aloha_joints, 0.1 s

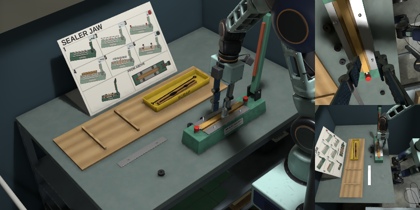R joints -8 16 -20 122 21 47 63, 413 -20 117, 0 18 -98, -100 -1 0, 34. Torso joints 373. Base. Camera -523 875 1151, 65 -45 -61, -61 -79 -8
[-0.139, 0.277, -0.354, 2.133, 0.370, 0.821, 1.094, 0.24, 0.373, 0.000, 0.000, 0.000]

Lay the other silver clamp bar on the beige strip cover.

[-0.228, 0.298, -0.319, 2.072, 0.366, 0.837, 1.230, 0.24, 0.373, 0.000, 0.000, 0.000]
